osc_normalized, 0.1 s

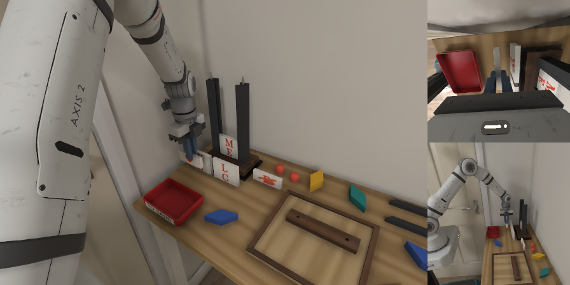R 571 239 99, 0 0 -100, 100 -10 0, 11. Base. Camera 113 -180 526, 68 49 -54, 54 -84 -8

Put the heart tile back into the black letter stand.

[0.030, -0.030, 0.139, 0.000, 0.000, 0.000, 0.99, 0.000, 0.000, 0.000]
